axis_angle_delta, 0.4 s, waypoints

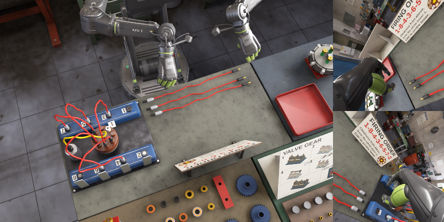R 579 -71 258, 3 -31 -95, 100 9 0, 15, tips 15 25 124, 15 68 126, 7 44 75, -10 40 66, -21 39 59. L 545 310 252, -3 29 -96, -99 -10 0, 13, tips 15 -27 125, 15 -67 125, 7 -43 74, -10 -40 66, -22 -39 60. Base. Camera 1203 -234 1458, -38 10 -92, 26 97 0

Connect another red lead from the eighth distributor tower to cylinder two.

right position: 2.0 -3.1 -16.0; rotation: -0.99 -0.10 -0.01 21.9; thumb: 0.0 0.0 0.0; index: 0.0 0.0 0.0; middle: 0.0 0.0 -0.1; ring: 0.0 0.0 0.0; little: 0.0 0.0 0.0
left position: 1.2 3.1 -15.5; rotation: 1.00 0.10 -0.02 22.1; gripper: 1.3; thumb: 0.0 0.0 0.0; index: 0.0 0.0 0.0; ring: 0.0 0.0 0.0; little: 0.0 0.0 0.0
base: 0.0 0.0 0.0
